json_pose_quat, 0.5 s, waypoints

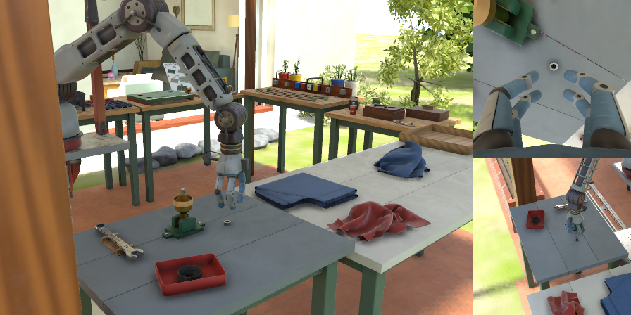R 729 305 81, 0 0 -100, -48 88 0, 38, tips 18 -27 147, 18 27 146, -18 27 147, -18 -27 146. Camera 1692 -491 590, -73 62 -29, 65 76 0
{"arm": {"position": [0.729, 0.305, 0.081], "rotation": [0.000, 0.245, -0.970, 0.001], "gripper": 0.038, "thumb": [0.018, -0.027, 0.147], "index": [0.018, 0.027, 0.146], "middle": [-0.018, 0.027, 0.147], "ring": [-0.018, -0.027, 0.146]}}

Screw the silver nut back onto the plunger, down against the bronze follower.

{"arm": {"position": [0.731, 0.311, 0.046], "rotation": [-0.003, 0.249, -0.969, -0.003], "gripper": 0.039, "index": [0.018, 0.027, 0.147]}}
